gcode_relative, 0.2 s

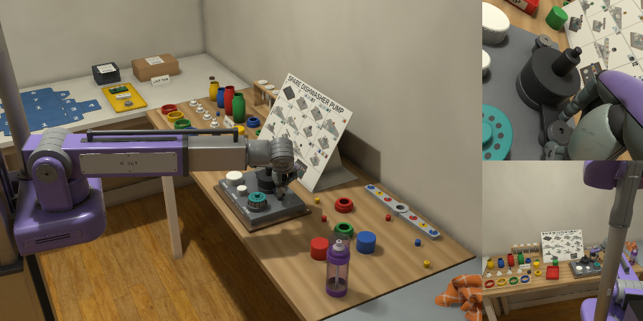R 690 -15 915, 0 0 -100, 43 90 0, 10, tips 15 28 122, 15 70 123, 6 36 87, -9 32 78, -18 32 70. Base. Camera 207 -1366 1856, 22 84 -50, 96 -28 -5

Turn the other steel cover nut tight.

G91 G1 X0.6 Y-0.8 Z0.0 A0.0 B-0.3 C8.1 S8.2
M100 (thumb) 0.2 -2.0 0.1
M100 (index) 0.4 -3.3 0.0
